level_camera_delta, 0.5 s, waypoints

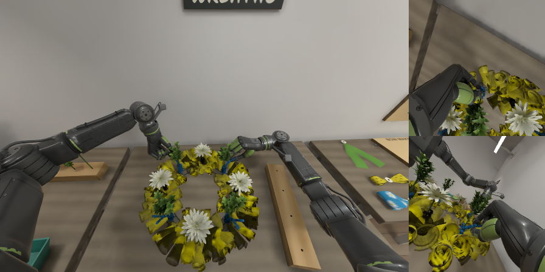R 114 453 372, -72 67 -19, -67 -74 -6, 0, tips 15 35 124, 16 55 126, 6 44 74, -10 40 66, -21 39 59. L -134 451 387, 70 67 -25, 63 -74 -22, 0, tips 15 -37 124, 16 -55 126, 6 -44 74, -10 -41 66, -22 -39 59. Base. Camera 543, 0 66 75, 100 0 0

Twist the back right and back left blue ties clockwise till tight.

R500500500437558483500t500508501i500499499m500500500r500500500l500500500 L500501501554551481500t501494498i502508498m500500497r500500497l501500498 B501500500
